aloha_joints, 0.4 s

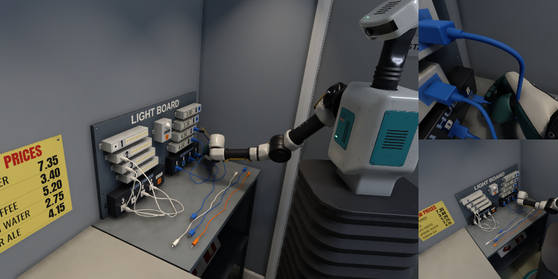R joints 23 26 51 -26 -60 131, 497 -615 41, 53 -25 -81, -43 -90 0, 11, tips 14 29 124, 15 66 126, 6 44 71, -10 40 64, -22 39 57. Torso joints 457. Base. Camera 464 765 701, 0 -93 -38, -100 -3 6
[0.400, 0.459, 0.895, -0.449, -1.047, 2.278, 0.12, 0.014, 0.029, 0.124, 0.015, 0.066, 0.126, 0.006, 0.044, 0.071, -0.010, 0.040, 0.064, -0.022, 0.039, 0.057, 0.457, 0.000, 0.000, 0.000]

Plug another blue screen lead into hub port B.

[0.404, 0.458, 0.886, -0.453, -1.042, 2.280, 0.04, 0.015, 0.033, 0.125, 0.015, 0.059, 0.126, 0.006, 0.044, 0.074, -0.010, 0.040, 0.066, -0.021, 0.038, 0.059, 0.457, 0.000, 0.000, 0.000]
